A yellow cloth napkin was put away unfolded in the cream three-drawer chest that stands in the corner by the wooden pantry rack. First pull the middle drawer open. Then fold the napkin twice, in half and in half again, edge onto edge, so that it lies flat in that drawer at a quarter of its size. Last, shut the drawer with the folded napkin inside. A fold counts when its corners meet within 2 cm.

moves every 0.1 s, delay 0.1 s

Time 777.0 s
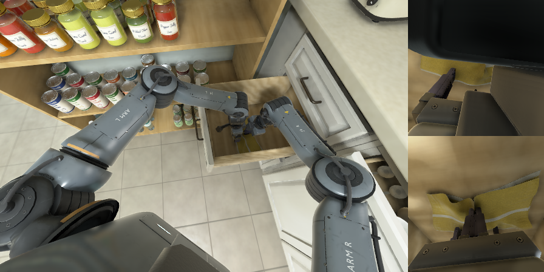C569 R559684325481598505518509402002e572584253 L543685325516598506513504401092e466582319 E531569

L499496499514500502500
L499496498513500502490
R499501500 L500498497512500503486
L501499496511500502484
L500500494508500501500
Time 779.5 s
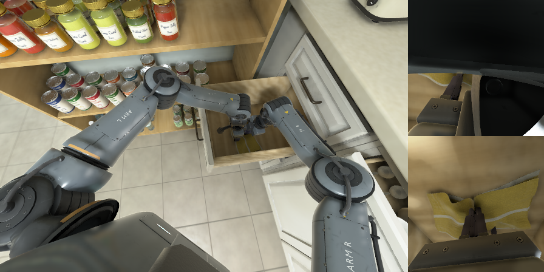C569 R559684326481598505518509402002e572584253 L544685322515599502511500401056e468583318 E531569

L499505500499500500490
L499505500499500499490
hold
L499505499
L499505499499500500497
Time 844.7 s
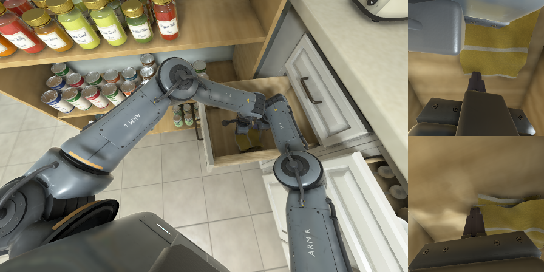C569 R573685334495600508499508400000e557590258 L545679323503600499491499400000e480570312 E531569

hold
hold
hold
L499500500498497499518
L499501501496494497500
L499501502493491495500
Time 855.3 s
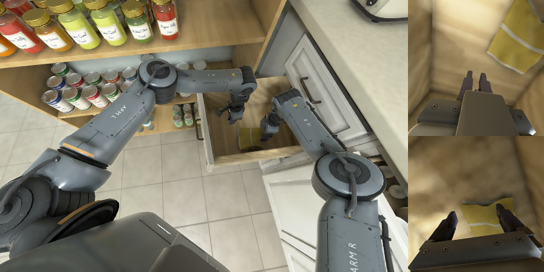C569 R580677323503600500482500402088e572579255 L535671337503600496524496403018e467577319 E531569

hold
hold
R500503499500502500506
R500506499500503500500
R501510499500503500500
R502512500500504500500
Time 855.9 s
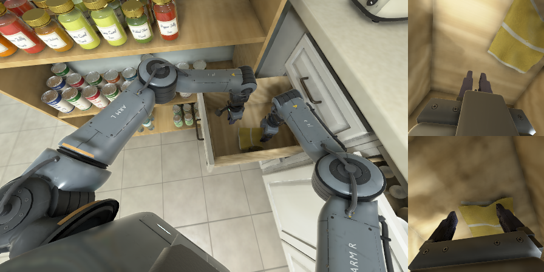C569 R580679322503600500479500402088e571581255 L535670337503600496525496403018e467577319 E531569

R501512499500504500500
R500512499500504500500
R501511500
R500510500
R500507501
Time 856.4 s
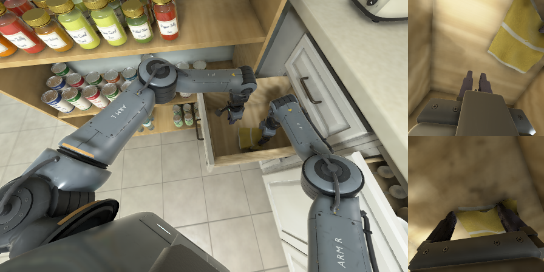C569 R581685322503600499473500404094e568586255 L535671337503600496525496403018e467577319 E531569

R500505500500500500494
hold
R500505500501500499490
R500505500501500499490
R500505500501500500490
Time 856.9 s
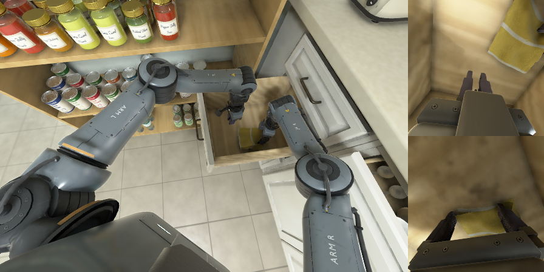C569 R581686322502600498473499404084e566587256 L535671337503600496525496403018e467577319 E531569

R500505501501500499490
R500504501501500499490
R499505501501499499492
R499505501501499499490
R499505500501500500494
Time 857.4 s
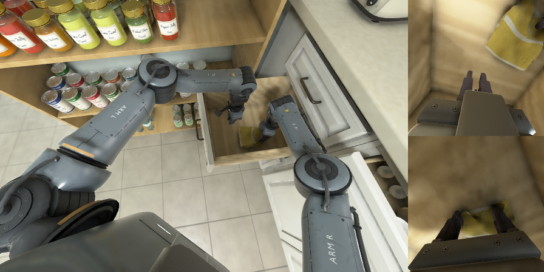C569 R581685322503600498473499404065e565587256 L535671337503600496525496403018e467577319 E531569

L499500500
hold
R499506500501500499500
hold
hold
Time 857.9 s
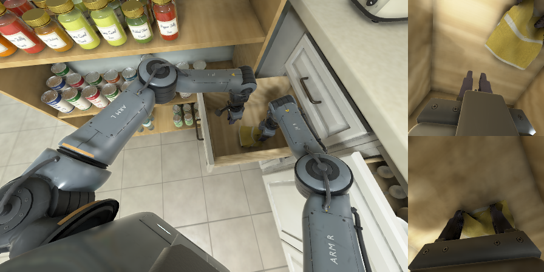C569 R581685322503600499473499404061e566586256 L535671337503600496525496403018e467577319 E531569

R499506501
R499506503
R498506505
R497506508
R496505509
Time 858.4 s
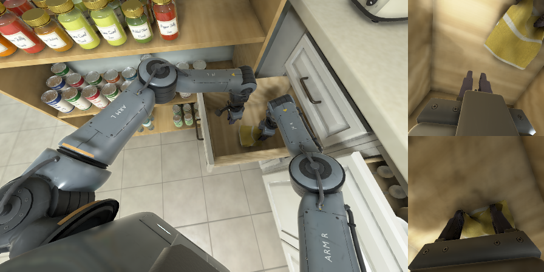C569 R581686324502600498473499404061e560589257 L535670337503600496525496403018e467577319 E531569

R496505509502500499500
R498506506503500499500e504500499
R499505504505500499500e520494496
R499505503506500498500e528492493
R498504504507500498500e531494490
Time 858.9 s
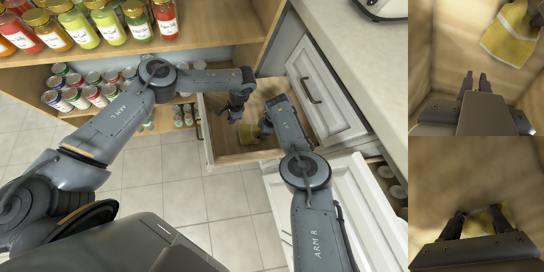C569 R580685326504600502473503404061e563587257 L535670337503600496525496403018e467577319 E531569

R498503505507499498500e528495488
R498503505507499498500
R498503504506500498500
R499503503505501498500
R499504502504500499500
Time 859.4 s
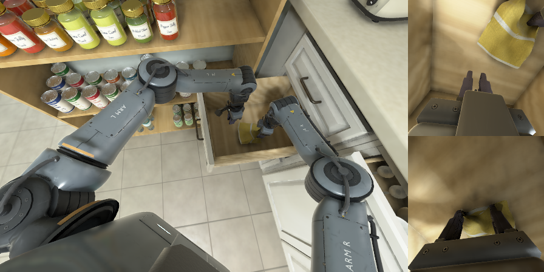C569 R580684327506599510474511404061e574584253 L535670337503600496525496403018e467577319 E531569

hold
hold
L503501497500501499540
L508502493501503498540
L514503489502505496540
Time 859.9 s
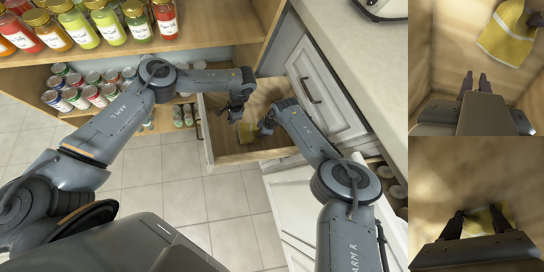C569 R580684327506599511474513404061e575584252 L536671336504600496523495403018e467577319 E531569

L519504486502507495540
L520504485502507494540
L520504485502507494540
L519505486502507494528
L519505486502507494500
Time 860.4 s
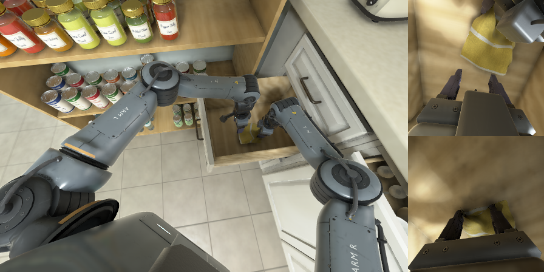C569 R580684327506599511474513404061e575584252 L547673328514599499510498401078e469580318 E531569

L515506488502505496500
L511507492501503497500
L507509495500502498500
L505510497500502499500
L503510498
